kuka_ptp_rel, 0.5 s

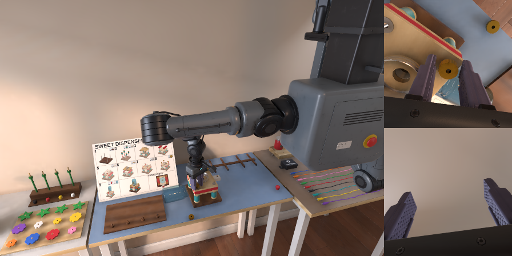R joints -10 6 1 138 -2 -20 -23, 513 -245 473, 95 6 30, 10 87 -49, 94. L joints 15 91 -47 128 -63 -19 153, 257 419 125, 0 1 -100, -49 87 0, 34. Torso joints 508. Base. Camera -555 608 845, 88 -19 -44, -22 -98 -2

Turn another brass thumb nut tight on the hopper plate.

L: PTP_REL {A1 -0.27, A2 0.62, A3 -0.22, A4 0.13, A5 1.14, A6 0.19, A7 7.92}
L: GRIP(0.0)
